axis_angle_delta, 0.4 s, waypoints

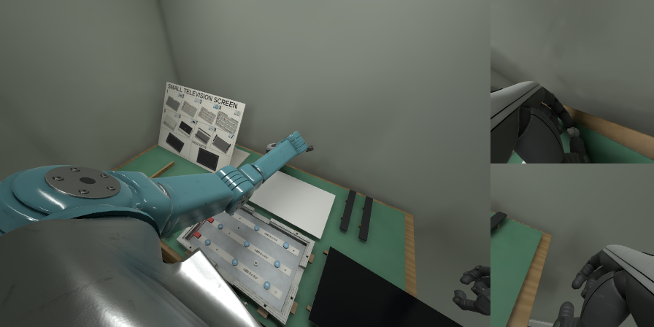R 529 -210 80, 8 23 -97, 99 -13 5, 13, tips 18 28 106, 17 67 107, 6 44 75. L 627 382 6, 2 5 -100, -31 -95 -6, 9, tips 18 -30 106, 17 -64 108, 7 -44 74. Base. Head 45 43. Camera 124 58 554, 52 51 -69, 71 -71 0

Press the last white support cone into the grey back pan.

right position: 0.0 0.0 0.0; gripper: 1.3; thumb: 0.1 0.0 0.0; index: 0.0 0.0 0.0; middle: 0.0 0.0 0.0
left position: 0.0 0.0 0.2; gripper: 0.2; thumb: 0.0 -0.5 0.0; index: 0.1 0.5 0.0; middle: 0.0 0.0 0.0
base: 0.0 0.0 0.0
